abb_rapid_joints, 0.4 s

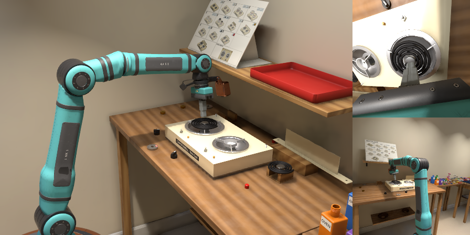R joints 15 9 88 -12 84 2, 713 -224 131, -8 -19 -98, 27 94 -21, 0. Base. Camera -628 -1350 826, 67 64 -38, 69 -72 -1
MoveAbsJ [15.1,9.4,88.0,-11.9,84.2,2.2], vmax, fine, tool0;
g_MoveTo 0.0;
Set_base [0.0,0.0,0.0];

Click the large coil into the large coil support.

MoveAbsJ [19.9,9.1,89.1,-0.2,81.7,-5.0], vmax, fine, tool0;
g_MoveTo 0.4;
Set_base [0.0,-0.1,0.0];
